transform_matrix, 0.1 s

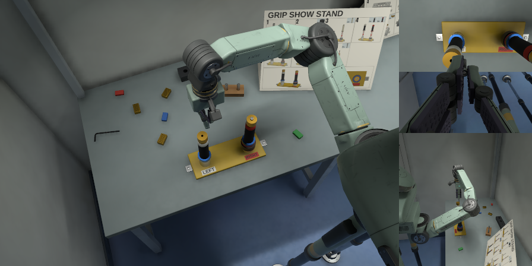R 502 348 1079, 0 0 -100, -1 -100 0, 4. Base. Camera 34 483 1893, 47 -11 -88, -33 -94 -6
matrix: 1.000 -0.006 -0.004 0.502 -0.006 -1.000 -0.003 0.348 -0.004 0.003 -1.000 1.079; gripper: 0.004
base: 0.000 0.000 0.000

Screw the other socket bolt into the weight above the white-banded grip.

matrix: 1.000 -0.007 -0.003 0.497 -0.007 -1.000 -0.002 0.364 -0.003 0.002 -1.000 1.070; gripper: 0.000
